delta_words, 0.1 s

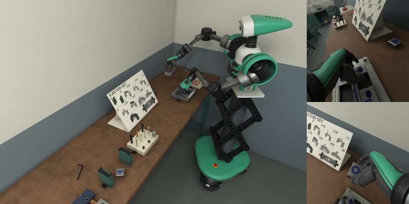R 125 693 1422, -16 92 -35, -93 -3 36, 32, tips 16 14 124, 15 77 125, 6 45 63, -10 43 56, -22 42 51. L 218 890 1421, -35 92 19, 52 2 85, 26, tips 15 -19 124, 15 -76 126, 7 -43 74, -10 -39 65, -21 -39 60. Base. Camera 1789, 0 57 82, 100 0 0

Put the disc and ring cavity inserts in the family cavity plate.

R right 1 up 1 close 15t502524495i503476495m500500500r500500500l501499501 L left 1 up 20 near 18 close 1t500500500i501502499m500500500r500499501l500500500 B500500500
